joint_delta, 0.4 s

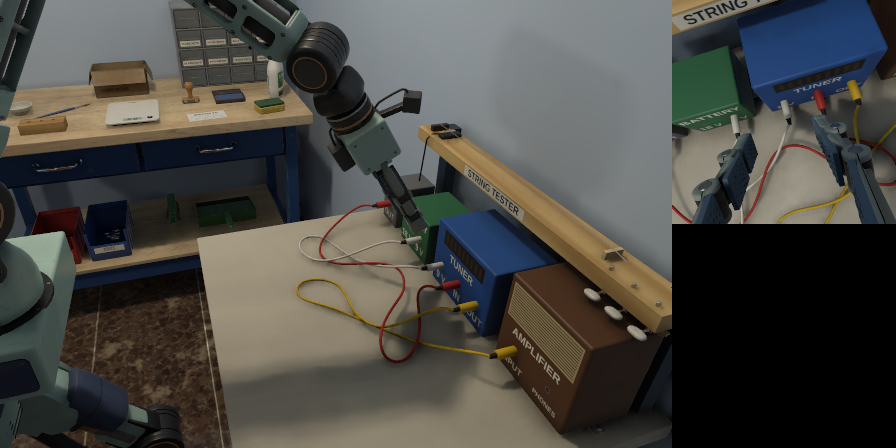R joints -41 28 -52 109 -130 -30 -39, 620 2 991, 50 0 -86, -1 -100 -1, 60. Torso joints 321. Camera 302 -615 1390, 26 81 -53, 95 -31 1

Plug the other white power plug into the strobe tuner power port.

R450469448507448476543500
